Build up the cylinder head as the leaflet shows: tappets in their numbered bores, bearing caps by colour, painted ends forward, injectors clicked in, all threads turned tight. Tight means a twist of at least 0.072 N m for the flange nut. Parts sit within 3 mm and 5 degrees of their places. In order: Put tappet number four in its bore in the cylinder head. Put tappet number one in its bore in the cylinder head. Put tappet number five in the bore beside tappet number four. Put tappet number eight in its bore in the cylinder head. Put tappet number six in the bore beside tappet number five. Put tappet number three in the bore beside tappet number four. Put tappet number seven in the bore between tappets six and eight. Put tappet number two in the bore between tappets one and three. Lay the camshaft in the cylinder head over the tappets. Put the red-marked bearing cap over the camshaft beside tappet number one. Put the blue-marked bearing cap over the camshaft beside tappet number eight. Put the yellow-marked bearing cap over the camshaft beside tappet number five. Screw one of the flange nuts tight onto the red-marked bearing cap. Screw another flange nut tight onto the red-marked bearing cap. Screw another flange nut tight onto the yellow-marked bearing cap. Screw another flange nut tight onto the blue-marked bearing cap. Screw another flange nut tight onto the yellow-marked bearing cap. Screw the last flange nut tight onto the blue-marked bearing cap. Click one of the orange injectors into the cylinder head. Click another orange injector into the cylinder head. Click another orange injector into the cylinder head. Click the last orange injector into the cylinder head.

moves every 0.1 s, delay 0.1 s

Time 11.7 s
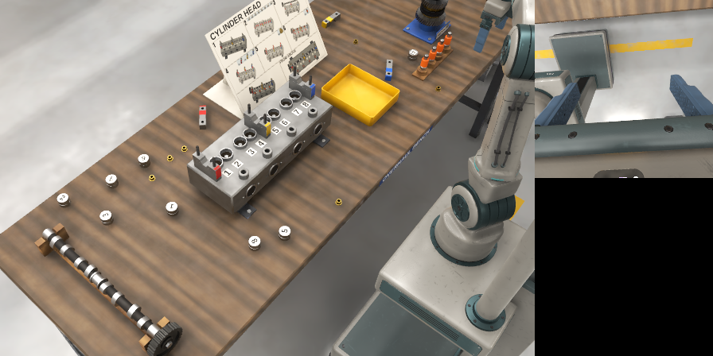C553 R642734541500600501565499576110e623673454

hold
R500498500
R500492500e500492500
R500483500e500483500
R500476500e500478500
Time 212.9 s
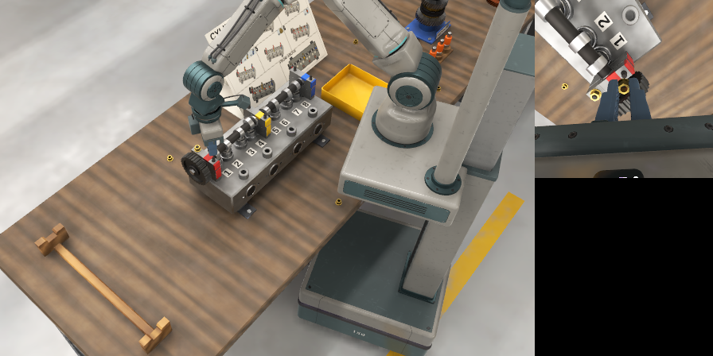C553 R466772478500600500530500405012e528674528

R500507500
hold
hold
R500500500
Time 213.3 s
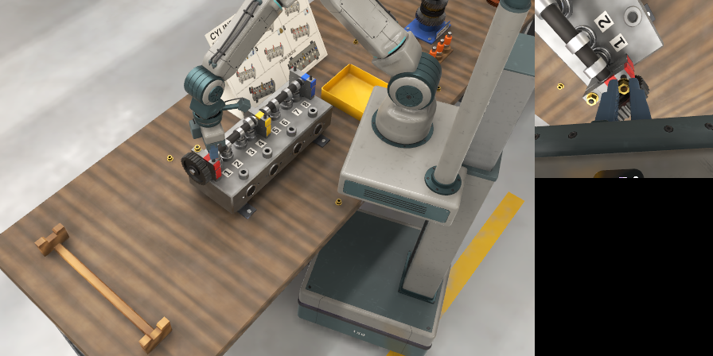C553 R466775478500600499531499405012e526675528

hold
R500502500
R500504500
R500505501
R501505501
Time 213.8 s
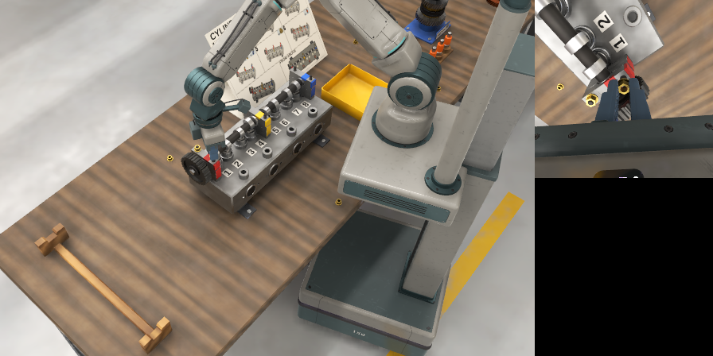C553 R466776478500600500531499405012e526676528

R501506500
R500506499
R500506500
R500506500
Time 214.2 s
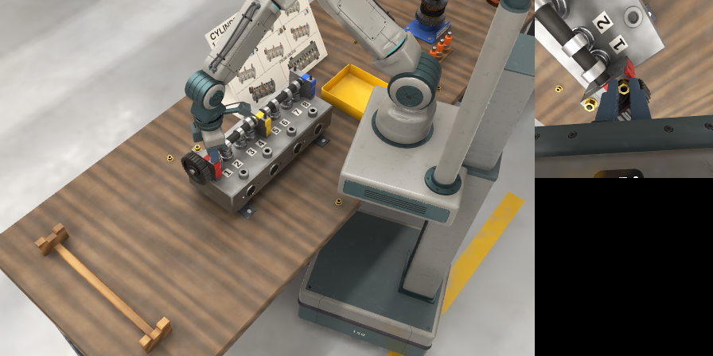C553 R466778478500600500531499405012e525677528

R500506500
R500506500
R499500500
R500500500
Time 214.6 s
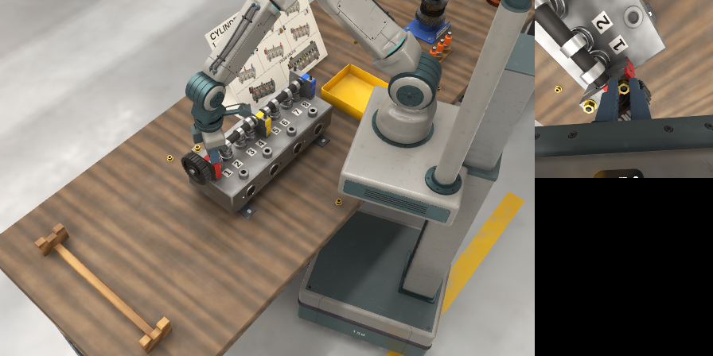C553 R466779478500600500531499405012e525677528

hold
hold
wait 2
R500500500500512500500
R500500500500527500500
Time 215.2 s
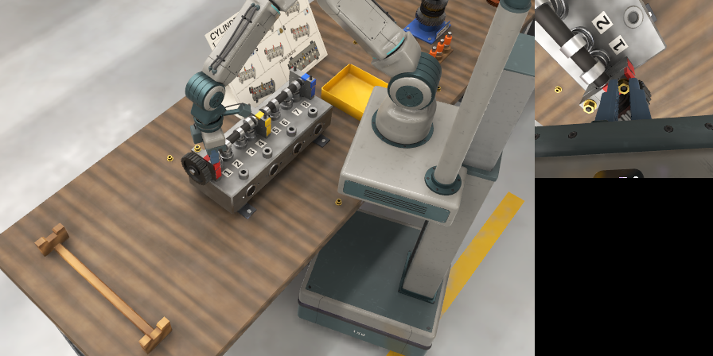C553 R466779478500600500531499405012e525677528

R500501500501541500500
R500501500501551500500
R500501500501556500500
R500501500501557500500
